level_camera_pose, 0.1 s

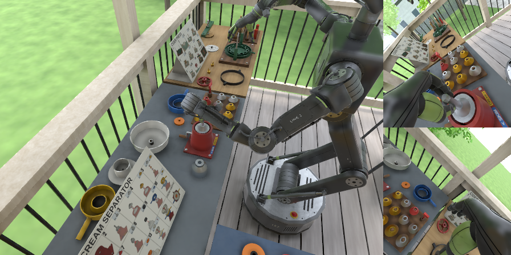R 253 574 1179, 1 100 -1, -99 1 14, 96, tips 15 -12 123, 21 106 124, 4 106 125, -13 107 122, -28 104 102. L 42 776 806, 4 100 6, -24 6 -97, 6, tips 17 -36 124, 23 -61 126, 6 -54 125, -10 -43 56, -22 -42 51. Base. Camera 964, -1 72 69, 100 1 0
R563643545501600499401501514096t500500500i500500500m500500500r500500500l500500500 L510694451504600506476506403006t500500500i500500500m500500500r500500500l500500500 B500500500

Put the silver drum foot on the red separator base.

L510694451504600505477506403000t500486495i498513495l500500501
